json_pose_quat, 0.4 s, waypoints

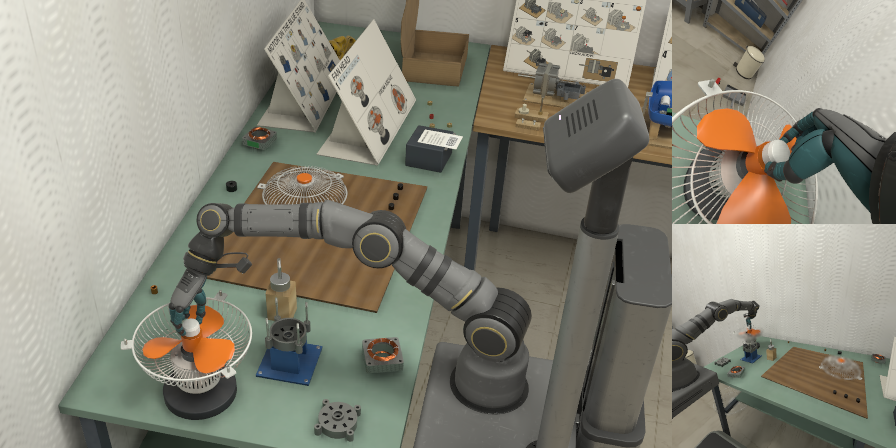R 637 71 186, 0 0 -100, 45 89 0, 16, tips 12 19 104, 13 58 105, 6 36 61. Base. Camera 58 1155 1297, 21 -78 -59, -97 -25 -1
{"arm": {"position": [0.637, 0.071, 0.186], "rotation": [0.000, -0.230, -0.973, 0.000], "gripper": 0.016, "thumb": [0.012, 0.019, 0.104], "index": [0.013, 0.058, 0.105], "middle": [0.006, 0.036, 0.061]}, "base": [0.000, 0.000, 0.000]}

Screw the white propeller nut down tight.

{"arm": {"position": [0.636, 0.070, 0.186], "rotation": [0.003, -0.599, -0.801, 0.002], "gripper": 0.000, "thumb": [0.016, 0.049, 0.093], "index": [0.017, 0.029, 0.093], "middle": [0.006, 0.036, 0.057]}}
